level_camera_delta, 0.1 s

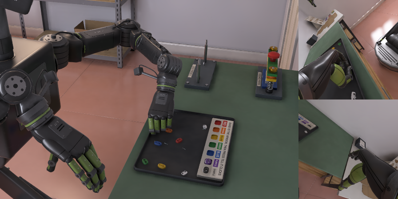R -153 577 658, 0 100 0, 94 0 -33, 96, tips 15 -12 123, 21 106 124, 4 106 125, -13 107 122, -28 104 102. L 24 785 1096, 0 100 -3, 28 3 96, 1, tips 17 -34 106, 19 -56 108, 7 -43 69, -10 -41 61, -22 -40 55. Base. Camera 789, 0 52 86, 100 0 0

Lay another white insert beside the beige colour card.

R500500500500500500500 L501490500500499500499t500499499i500503499m500499499r500500500l500500500 B500500500
